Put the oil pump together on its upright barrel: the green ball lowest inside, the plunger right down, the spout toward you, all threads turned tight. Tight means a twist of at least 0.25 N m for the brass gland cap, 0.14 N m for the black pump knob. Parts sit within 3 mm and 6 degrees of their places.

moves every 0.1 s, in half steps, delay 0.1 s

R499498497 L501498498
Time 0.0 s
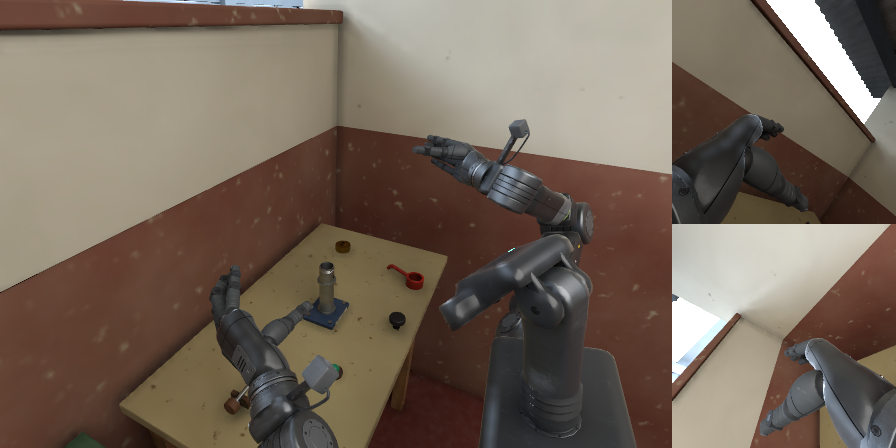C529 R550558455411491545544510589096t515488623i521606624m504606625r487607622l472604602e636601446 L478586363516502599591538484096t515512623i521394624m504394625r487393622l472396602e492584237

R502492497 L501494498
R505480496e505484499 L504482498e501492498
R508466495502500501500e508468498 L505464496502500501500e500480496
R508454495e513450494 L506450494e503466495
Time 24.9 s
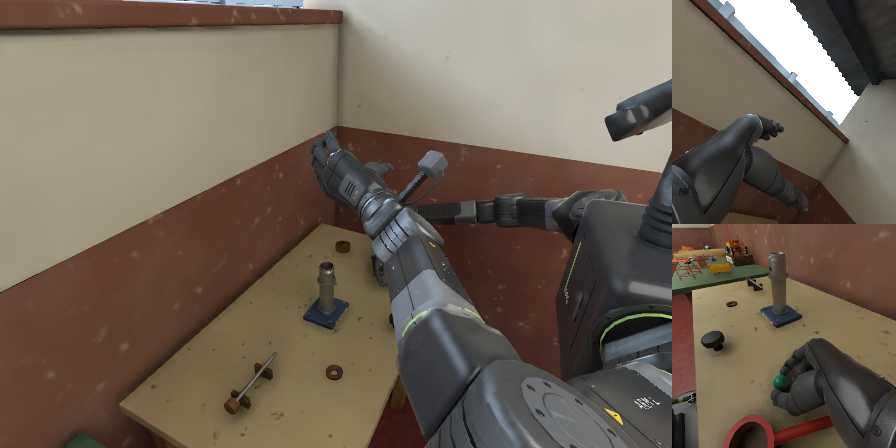C529 R544675485514580441403500476012t515528624i516567625m506544574r491541566l478539560e630618498 L510549410517502599591538484096t515512623i521394624m504394625r487393622l472396602e528552283

Rt500499500i500497500
Rt501503499l500500499
Rt501508498i501494498m500500498r500500498l501500498
R501490498t501512497i501491497m500500497r500500497l501500497
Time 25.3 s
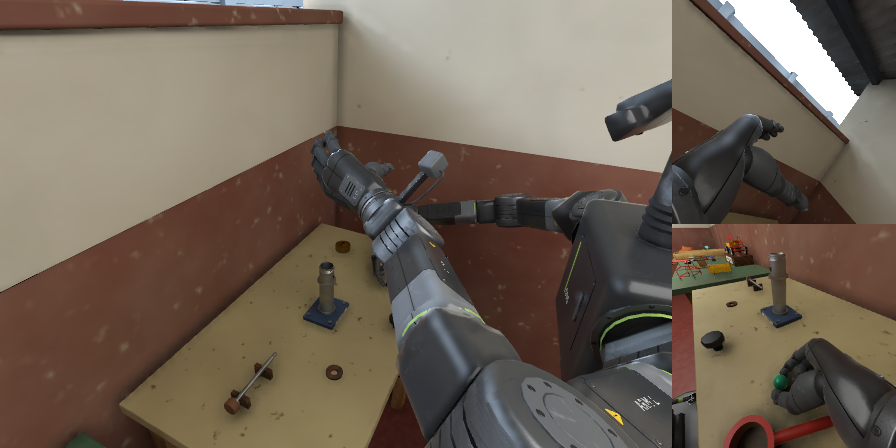C529 R544675485514580441403500476011t515528624i515565625m507544574r491541566l478539560e630618498 L511549410517502599591538484096t515512623i521394624m504394625r487393622l472396602e528552283

R501476498m500500497
R493452493498506499500t501511497i502490497m500500497r499500497l501500497
R477430484496512500500m500500497r499500497
R460412473492520502500m500500497l500500498
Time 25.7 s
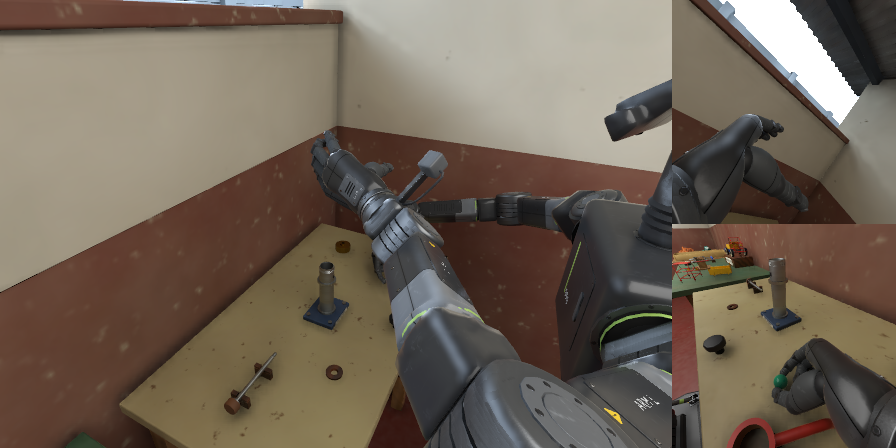C529 R543670484514579441403500477009t515530624i515565625m507544570r490540563l479539557e631616498 L510549410517502599591538484096t515512623i521394624m504394625r487393622l472396602e528552283

R444404461487528502500m500500497r500500497l500500498
R435400453485534502500e494474510
R431402451485536502500m500500497r500501497l500501498e489472510
R430402453483536501500e484474507
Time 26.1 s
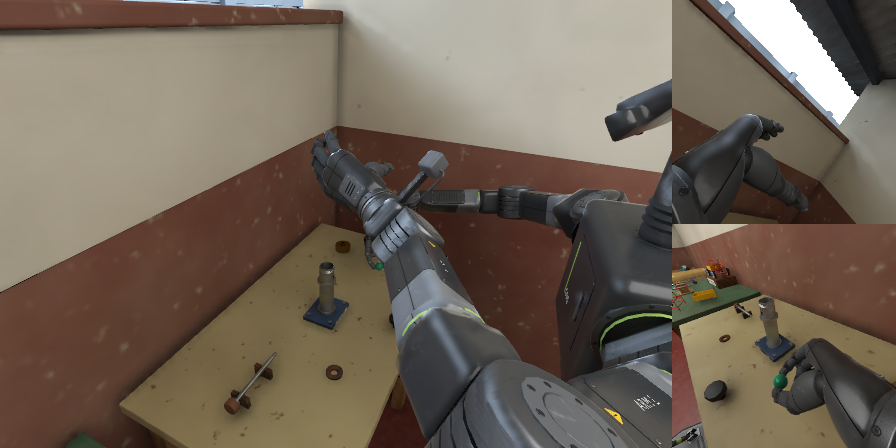C529 R532653478502575434400498495009t515530624i516565625m507544567r490540559l479539554e632612500 L511549410517502599591538484096t515512623i521394624m504394625r487393622l472396602e528552283

R430402450483536501500e474474505
R426408448484536504500m500501498r500501498l500501499
R426424445484536504500
R424450444485534502500
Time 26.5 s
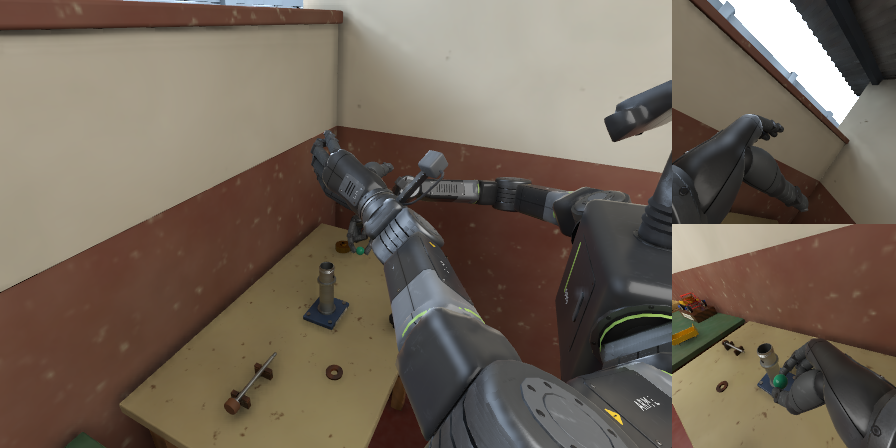C529 R517634468484567427402498519009t515530624i516565625m507544564r490541557l478540552e627607501 L510549410517502599591538484096t515512623i521394624m504394625r487393622l472396602e528552283

R423480446486530501500
R433506452487524502500r500501499l500501499
R447526463490520501500
R469534479495514501500
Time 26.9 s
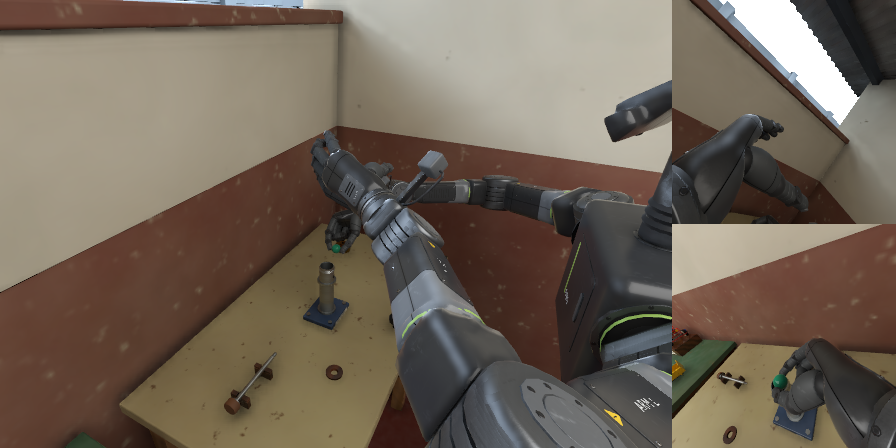C529 R502628457469559426408499539009t515530624i516565625m507545563r490542556l478541551e616606499 L510549410517502599591538484096t515512623i521394624m504394625r487393622l472396602e528552283

R487536490
R499526497
Re500498500
hold
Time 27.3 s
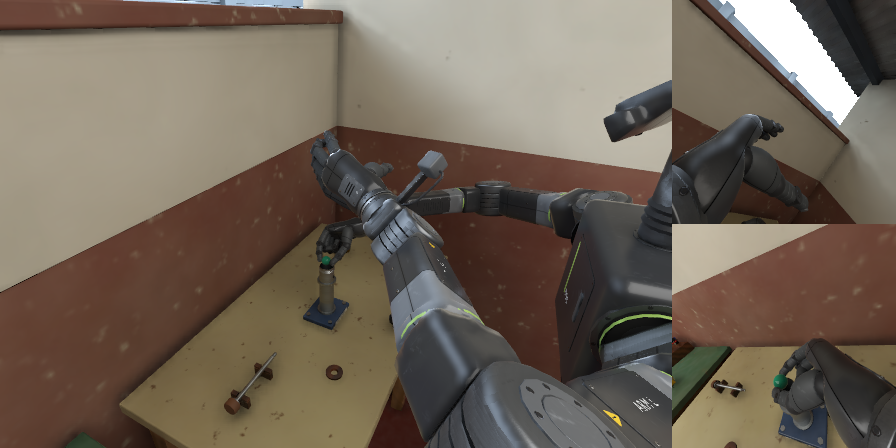C529 R497635454464557427410500544009t515530624i516565625m507545563r490543556l478542551e613609497 L510549410517502599591538484096t515512623i521394624m504394625r487393622l472396602e528552283

hold
hold
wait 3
Rt500505499i500495499
R501496498t500501500i500499500
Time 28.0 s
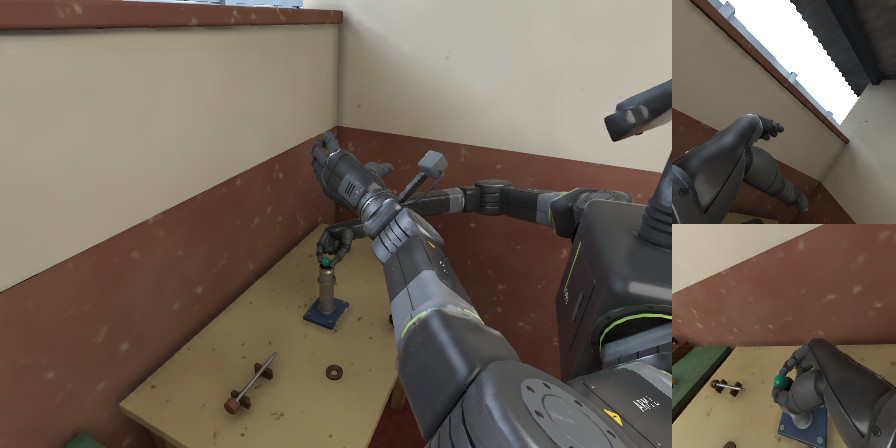C529 R497635454464557427410500544009t515530624i516565625m507545563r490543556l478542551e613608498 L510549410517502599591538484096t515512623i521394624m504394625r487393622l472396602e528552283

Rt500499500i500501500
Rt500498500i500502500
Rt500498500i500502500
R503494499t500497500i500502500
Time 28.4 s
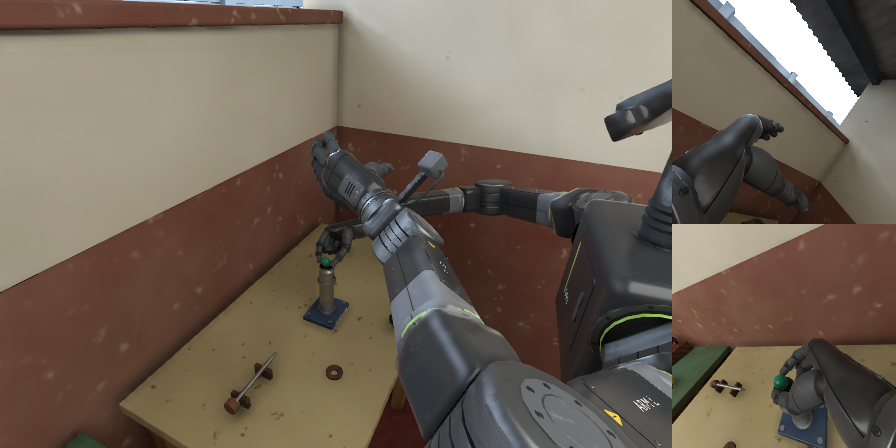C529 R497635454464557427410500544013t515528624i516567625m507545563r490543556l478542551e613608498 L510549410517502599591538484096t515512623i521394624m504394625r487393622l472396602e528552283

R506486506t500490500i500509500m500499504r500500503l501499503
R509476512t500488500i500510500m500498507r500499503l500499503
R511468516m500498507r500498507l501498506
R511468516m500500506r500499504l500499504
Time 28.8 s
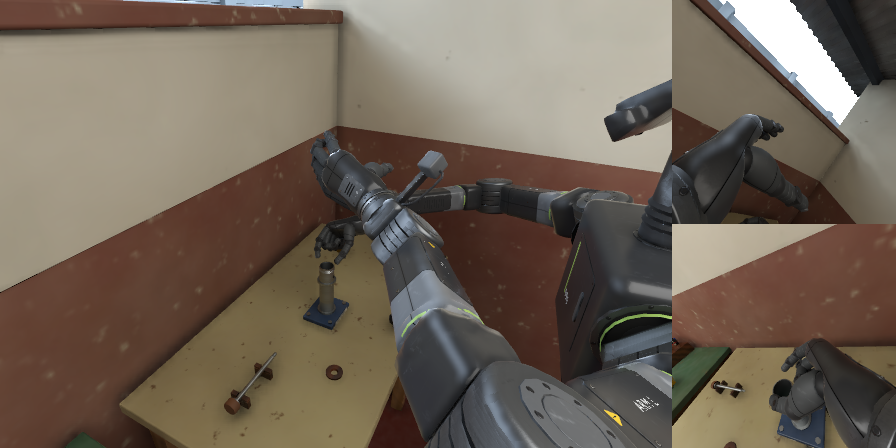C529 R498632456464557427410500544026t515518624i516576625m507543568r490542559l478541553e614607498 L510549410517502599591538484096t515512623i521394624m504394625r487393622l472396602e528552283

R507478511m499501504r500500504l500500503
Rm499501503r500500502l500500502
Rr500500502
Rm500500501r500500502
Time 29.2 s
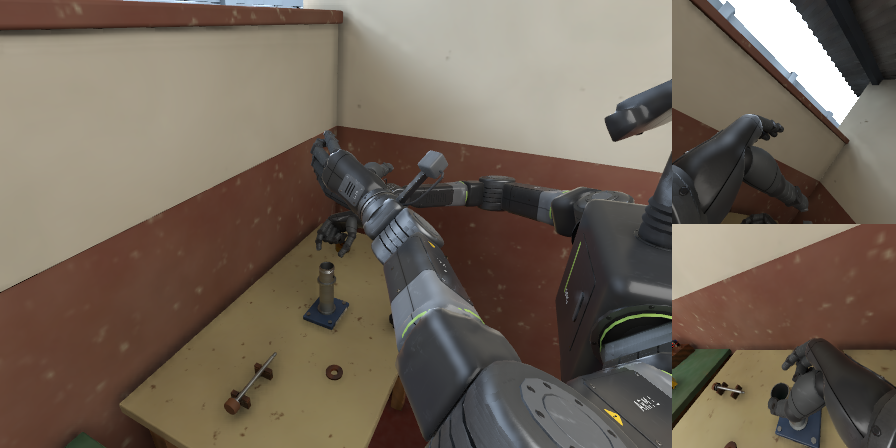C529 R499629458464557427410500544030t515515624i516578625m506544574r490541564l478540558e615605499 L510549410517502599591538484096t515512623i521394624m504394625r487393622l472396602e528552283

Rr500500502l501500501
Rt500499500i500502500m500500501
Rt500493501i501509502m500501512l500500501
Rt500484501i504517502m499514535
Rt500477499i505523499m499537546r500499500
Rt500480498i506516498m501557536l500499500
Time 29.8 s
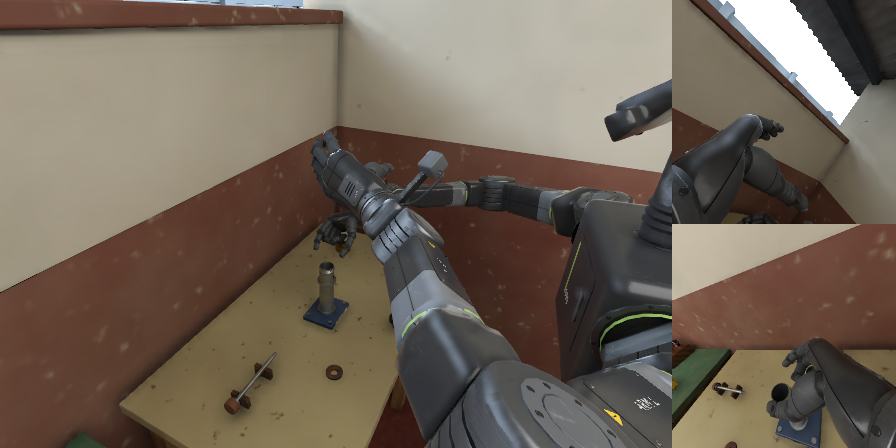C529 R499629458464557427410500544044t515508625i517588627m505545590r490541566l478540559e615605499 L510549410517502599591538484096t515512623i521394624m504394625r487393622l472396602e528552283

Ri505510498m501542517
Rm501526502
Rm501511499l501500500
hold
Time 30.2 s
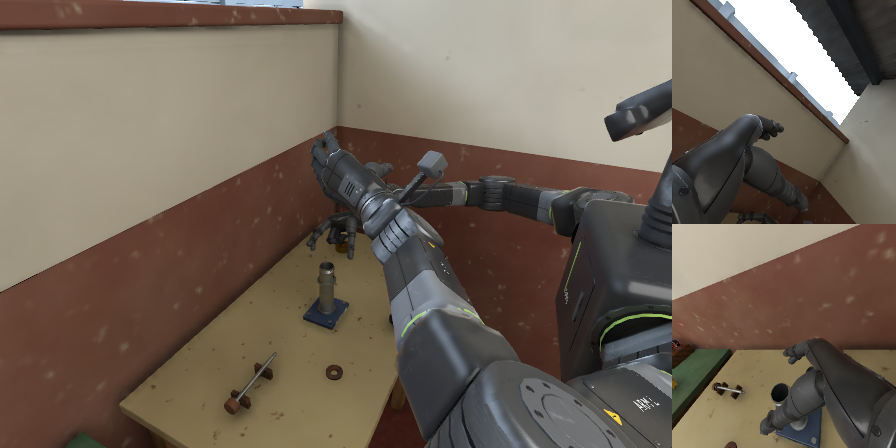C529 R499629458464557427410500544096t515488623i523604625m506600627r490540566l478539559e615605499 L510549410517502599591538484096t515512623i521394624m504394625r487393622l472396602e528552283

hold
R493496484t500508502i500496501m500496500
R480494464t500514502i500491501m500490500
R459492433503500499500t500515501i500490500m500489500
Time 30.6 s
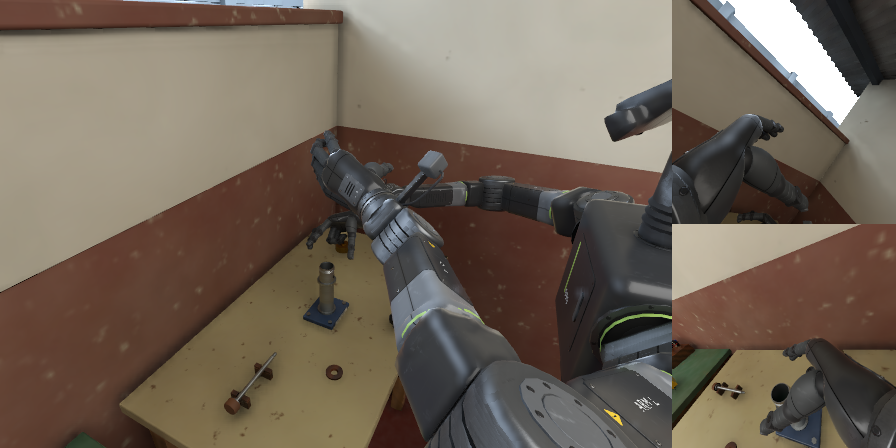C529 R498629457464557427410500544096t515490623i524602625m507605626r490540566l479539559e615606499 L510549410517502599591538484096t515512623i521394624m504394625r487393622l472396602e528552283

R440490410504500498500t500510500m500489500
R428486388504500498500t500508500i500498498m500489500
R425486381t500511500i500495499m500488500e401502444
R426496383503502499500i500490500m500488500e401502435
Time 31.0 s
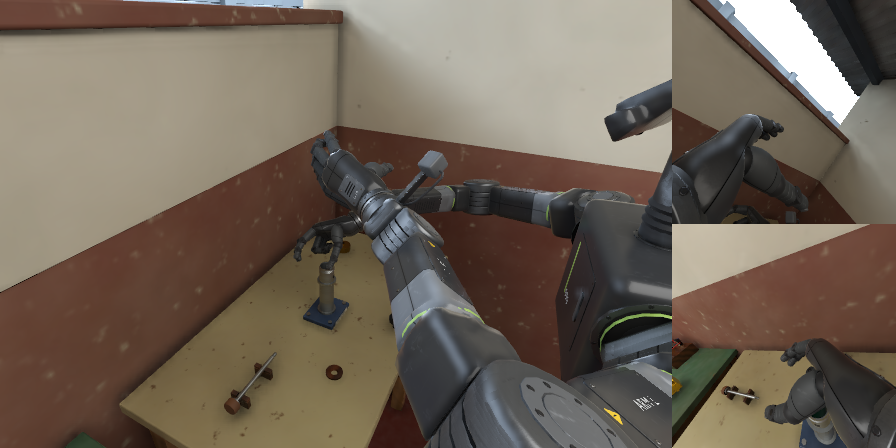C529 R488627441465559427410500544070t515506625i523592626m507590626r490540566l479539559e601606493 L510549410517502599591538484096t515512623i521394624m504394625r487393622l472396602e528552283

R432510393505502499500t500502500i500489500m500495500e410506429
R441532408t500502500i500496500m500496500e426518429
R450554420505500499500i500496500
R463582438t500506499m500495499
